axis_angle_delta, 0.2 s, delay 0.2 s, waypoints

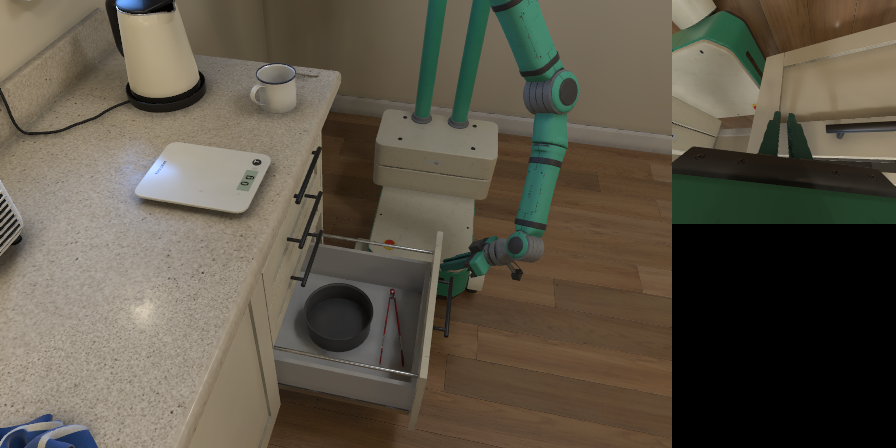R 255 82 196, -27 -64 -72, 91 -42 4, 13. Camera 1335 -17 1394, -69 -15 -71, -22 98 0

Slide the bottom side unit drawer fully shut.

position: 0.1 -9.3 0.2; rotation: -1.00 -0.01 -0.08 0.9; gripper: 1.4
